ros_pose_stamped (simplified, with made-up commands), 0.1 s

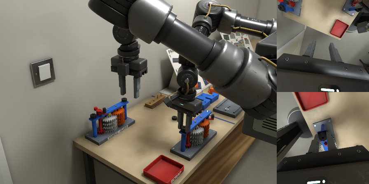R 367 87 927, 0 0 -100, 100 -7 0, 22. L 487 253 1098, 0 0 -100, -98 -18 0, 41. Base. Camera -69 867 1487, 58 -69 -42, -77 -64 -2
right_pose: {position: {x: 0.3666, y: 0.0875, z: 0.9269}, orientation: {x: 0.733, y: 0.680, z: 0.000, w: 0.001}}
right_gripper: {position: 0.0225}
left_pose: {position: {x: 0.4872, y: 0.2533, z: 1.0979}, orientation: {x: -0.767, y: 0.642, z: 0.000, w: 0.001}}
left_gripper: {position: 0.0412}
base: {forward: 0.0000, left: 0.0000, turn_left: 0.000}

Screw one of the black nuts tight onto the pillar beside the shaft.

right_pose: {position: {x: 0.3650, y: 0.0860, z: 0.9268}, orientation: {x: 0.888, y: 0.460, z: -0.001, w: 0.001}}
right_gripper: {position: 0.0004}
left_pose: {position: {x: 0.4870, y: 0.2524, z: 1.0982}, orientation: {x: -0.766, y: 0.642, z: 0.000, w: 0.001}}
left_gripper: {position: 0.0418}
